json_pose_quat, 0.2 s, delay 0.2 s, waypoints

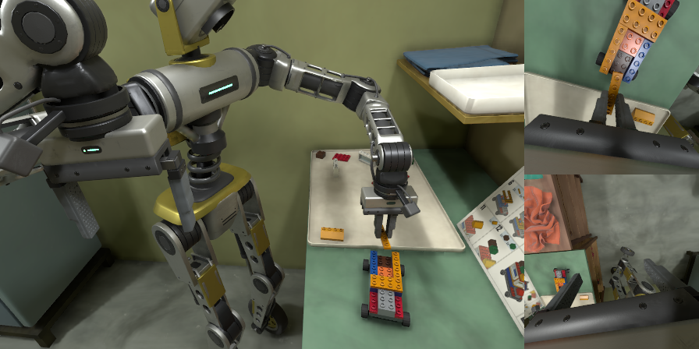R 289 -340 400, 0 0 -100, -81 -59 0, 110. L 451 132 92, 0 1 -100, -86 -51 0, 14. Base. Camera 587 -455 609, -56 66 -51, 80 60 -10
{"right": {"position": [0.289, -0.340, 0.400], "rotation": [0.002, 0.890, -0.455, 0.000], "gripper": 0.110}, "left": {"position": [0.451, 0.132, 0.092], "rotation": [0.003, -0.870, 0.493, 0.002], "gripper": 0.014}, "base": [0.000, 0.000, 0.000]}

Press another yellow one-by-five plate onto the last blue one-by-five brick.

{"right": {"rotation": [0.002, 0.892, -0.451, 0.000]}, "left": {"position": [0.454, 0.071, 0.082], "rotation": [0.001, -0.822, 0.570, 0.000], "gripper": 0.000}}
